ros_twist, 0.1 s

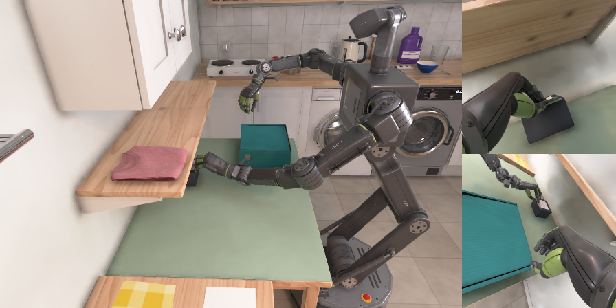R 486 -333 1010, 6 7 -100, 65 76 10, 21, tips 15 29 124, 21 65 125, 4 65 125, -13 66 122, -28 67 109. L 704 13 907, 74 -46 -49, -55 0 -84, 0, tips 15 -40 124, 21 -51 126, 4 -54 125, -13 -54 122, -28 -49 109. Base. Camera 498 1143 1625, 5 -86 -51, -100 -5 -3

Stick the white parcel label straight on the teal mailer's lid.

right_twist: {linear: {x: 0.000, y: 0.000, z: 0.000}, angular: {x: 0.00, y: 0.00, z: 0.00}}
right_gripper: {position: 0.021}
right_thumb: {thumb_x: 0.000, thumb_y: 0.000, thumb_z: 0.000}
right_index: {index_x: 0.000, index_y: 0.000, index_z: 0.000}
right_middle: {middle_x: 0.000, middle_y: 0.000, middle_z: 0.000}
right_ring: {ring_x: 0.000, ring_y: 0.000, ring_z: 0.000}
right_little: {little_x: 0.000, little_y: 0.000, little_z: 0.000}
left_twist: {linear: {x: 0.002, y: 0.001, z: 0.005}, angular: {x: 0.00, y: 0.00, z: 0.00}}
left_gripper: {position: 0.000}
left_thumb: {thumb_x: 0.000, thumb_y: 0.000, thumb_z: 0.000}
left_index: {index_x: 0.000, index_y: 0.000, index_z: 0.000}
left_middle: {middle_x: 0.000, middle_y: 0.000, middle_z: 0.000}
left_ring: {ring_x: 0.000, ring_y: 0.000, ring_z: 0.000}
left_little: {little_x: 0.000, little_y: 0.000, little_z: 0.000}
cmd_vel: {linear: {x: 0.000, y: 0.000}, angular: {z: 0.00}}
